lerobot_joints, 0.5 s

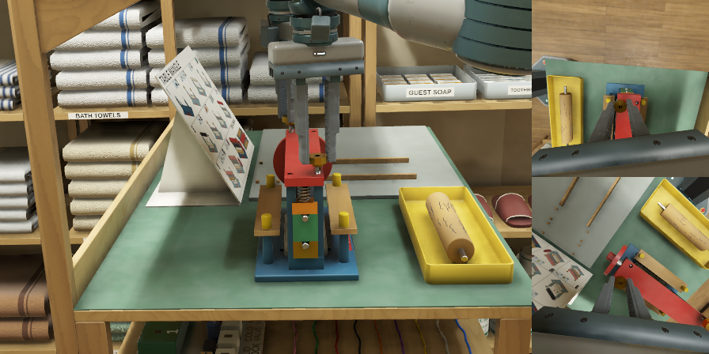R joints 97 17 -86 65 93 -98 -164, 737 -111 204, 0 0 -100, -53 85 0, 27. L joints 97 26 -87 83 96 -97 163, 679 136 199, 0 0 -100, 96 27 0, 29. Torso joints 652. Base. Camera 639 1187 504, 11 -95 -31, -99 -10 -4
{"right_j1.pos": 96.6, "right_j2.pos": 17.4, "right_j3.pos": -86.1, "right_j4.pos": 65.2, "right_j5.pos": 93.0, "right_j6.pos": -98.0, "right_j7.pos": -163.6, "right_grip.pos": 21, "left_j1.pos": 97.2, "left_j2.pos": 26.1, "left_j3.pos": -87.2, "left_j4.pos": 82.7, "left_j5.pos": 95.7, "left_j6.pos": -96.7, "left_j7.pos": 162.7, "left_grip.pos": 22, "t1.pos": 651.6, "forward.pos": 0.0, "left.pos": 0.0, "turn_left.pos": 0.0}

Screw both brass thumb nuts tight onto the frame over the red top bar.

{"right_j1.pos": 96.3, "right_j2.pos": 17.5, "right_j3.pos": -86.2, "right_j4.pos": 65.3, "right_j5.pos": 92.9, "right_j6.pos": -97.8, "right_j7.pos": -163.4, "right_grip.pos": 13, "left_j1.pos": 97.2, "left_j2.pos": 26.4, "left_j3.pos": -87.1, "left_j4.pos": 83.2, "left_j5.pos": 95.7, "left_j6.pos": -96.5, "left_j7.pos": 163.0, "left_grip.pos": 0, "t1.pos": 651.4, "forward.pos": 0.0, "left.pos": 0.1, "turn_left.pos": 0.0}
